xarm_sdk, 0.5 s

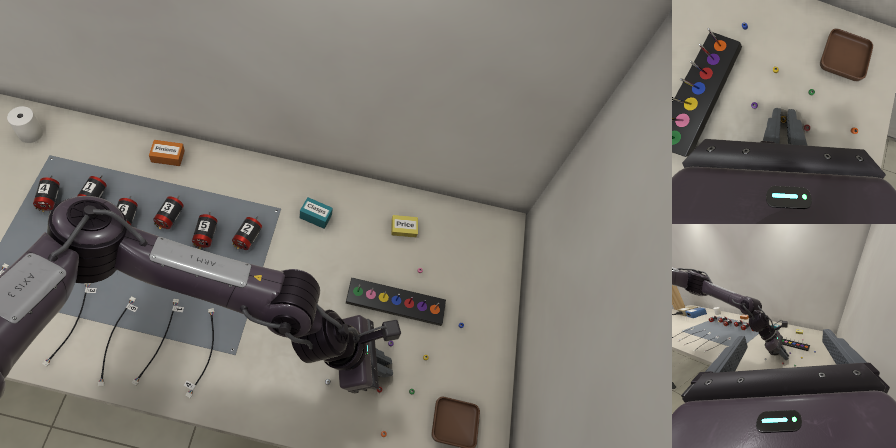R 484 -158 294, 39 92 -7, 92 -38 12, 110. L 616 101 17, 50 -29 -81, -49 -87 0, 9. Camera 324 -57 1033, 32 37 -87, 84 -54 8
right.set_servo_cartesian([484.1, -158.1, 294.2, 119.8, -81.8, 127.2])
right.set_gripper_position(850)
left.set_servo_cartesian([616.5, 100.6, 17.1, 179.9, -35.5, -29.6])
left.set_gripper_position(71)

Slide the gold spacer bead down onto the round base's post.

right.set_servo_cartesian([484.2, -158.0, 294.2, 119.7, -81.8, 127.3])
left.set_servo_cartesian([601.6, 126.6, 61.6, 180.1, -36.0, -27.9])
left.set_gripper_position(59)
